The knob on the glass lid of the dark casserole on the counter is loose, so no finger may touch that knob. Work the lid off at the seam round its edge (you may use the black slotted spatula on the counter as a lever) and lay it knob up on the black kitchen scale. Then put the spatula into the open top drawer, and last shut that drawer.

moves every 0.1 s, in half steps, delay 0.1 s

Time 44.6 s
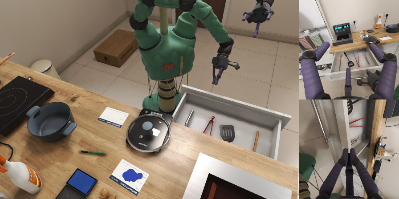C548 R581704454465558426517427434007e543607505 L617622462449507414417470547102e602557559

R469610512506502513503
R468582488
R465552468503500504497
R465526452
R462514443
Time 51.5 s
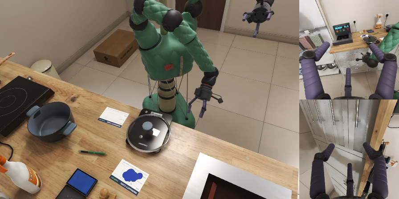C548 R548714406461557428523430432080e520612472 L617622462449507414417470547102e602557560

hold
hold
hold
hold
hold
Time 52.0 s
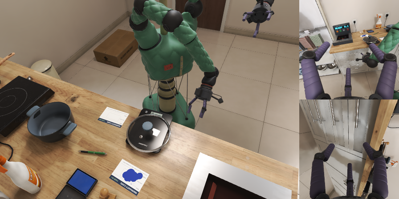C548 R548714406461557428523430432080e520612472 L617622462449507414417470547102e602557560

hold
hold
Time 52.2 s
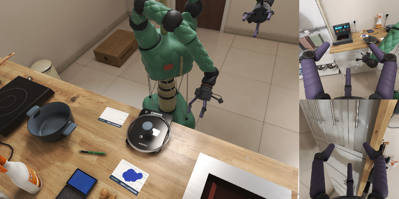C548 R548714406461557428523430432080e520612472 L617622462449507414417470547102e602557560

hold
hold
hold
hold
hold
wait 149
done
